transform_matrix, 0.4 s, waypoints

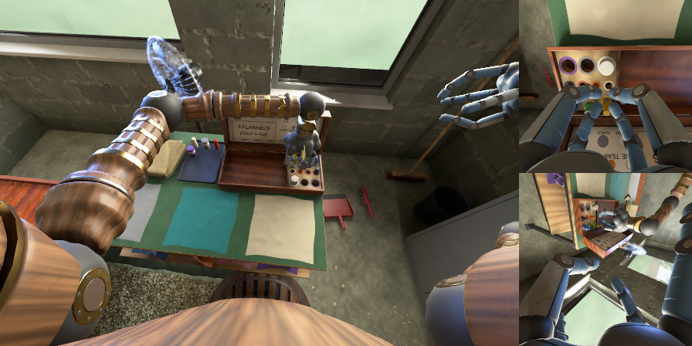R 609 -503 1243, 17 81 -56, 67 33 67, 40, tips 0 -30 179, 146 0 157, 0 30 179, -146 0 157. L 596 -121 951, 1 -1 -100, -69 72 -1, 25, tips 0 22 179, 22 0 179, 0 -23 179, -23 0 179. Camera 105 -1 1630, 53 4 -85, 7 -100 0
right matrix: -0.727 0.665 0.169 0.609 0.487 0.326 0.810 -0.503 0.484 0.672 -0.561 1.243; gripper: 0.040; thumb: 0.000 -0.030 0.179; index: 0.146 0.000 0.157; middle: 0.000 0.030 0.179; ring: -0.146 0.000 0.157
left matrix: -0.723 -0.691 0.006 0.596 -0.691 0.723 -0.008 -0.121 0.002 -0.010 -1.000 0.951; gripper: 0.025; thumb: 0.000 0.022 0.179; index: 0.022 0.000 0.179; middle: 0.000 -0.023 0.179; ring: -0.023 0.000 0.179

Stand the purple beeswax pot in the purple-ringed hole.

right matrix: -0.727 0.665 0.170 0.608 0.488 0.327 0.810 -0.503 0.483 0.672 -0.562 1.243; index: 0.146 0.000 0.158; ring: -0.146 0.000 0.158
left matrix: -0.723 -0.690 0.001 0.599 -0.690 0.723 -0.006 -0.056 0.003 -0.005 -1.000 0.953; gripper: 0.031; thumb: 0.000 0.026 0.179; index: 0.025 0.000 0.179; middle: 0.000 -0.026 0.179; ring: -0.025 0.000 0.179
